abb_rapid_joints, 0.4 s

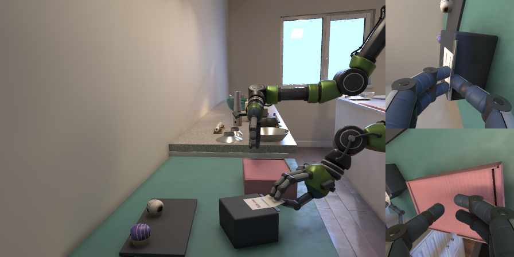R joints 0 23 67 70 -86 91, 618 -49 146, 4 50 -87, -6 -87 -50, 13, tips 0 -16 146, 12 14 147, -12 15 146. L joints -6 -12 93 -22 -52 40, 554 273 84, 88 40 -26, -24 -11 -97, 0, tips 0 8 145, 12 -6 147, -12 -6 146. Torso joints 786. Base. Camera 608 979 394, 22 -96 -18, -98 -21 -4
T_ROB_R: MoveAbsJ [0.1,22.8,66.7,69.8,-86.0,90.8], vmax, fine, tool0;
T_ROB_R: g_MoveTo 13.0;
T_ROB_R: Set_thumb [0.0,-15.7,145.8];
T_ROB_R: Set_index [11.5,14.4,146.9];
T_ROB_R: Set_middle [-11.5,14.5,146.2];
T_ROB_L: MoveAbsJ [-6.0,-11.7,92.6,-22.0,-52.0,39.7], vmax, fine, tool0;
T_ROB_L: g_MoveTo 0.0;
T_ROB_L: Set_thumb [0.0,7.9,145.2];
T_ROB_L: Set_index [11.5,-6.5,146.5];
T_ROB_L: Set_middle [-11.5,-6.4,146.4];
Set_torso [785.5];
Set_base [0.0,0.0,0.0];

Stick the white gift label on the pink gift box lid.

T_ROB_R: MoveAbsJ [0.1,22.8,66.7,69.8,-85.9,90.7], vmax, fine, tool0;
T_ROB_R: g_MoveTo 13.4;
T_ROB_R: Set_thumb [0.0,-16.1,146.1];
T_ROB_R: Set_index [11.5,14.7,146.8];
T_ROB_R: Set_middle [-11.5,14.8,146.3];
T_ROB_L: MoveAbsJ [-10.0,-16.5,104.3,-21.5,-59.7,40.6], vmax, fine, tool0;
T_ROB_L: Set_thumb [0.0,2.1,142.3];
T_ROB_L: Set_index [11.5,-2.7,144.9];
T_ROB_L: Set_middle [-11.5,-1.8,144.5];
